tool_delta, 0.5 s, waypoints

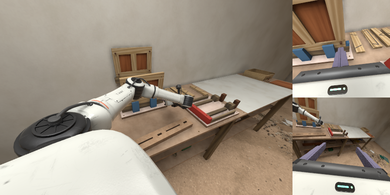R 438 121 -203, 18 38 91, 98 -18 -12, 128. L 135 434 648, -34 48 81, 92 -1 39, 0. Base. Head 57 33. Camera 541, 0 55 84, 100 0 0

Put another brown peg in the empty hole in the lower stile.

R500500500 L503446468506482471523 B500500500
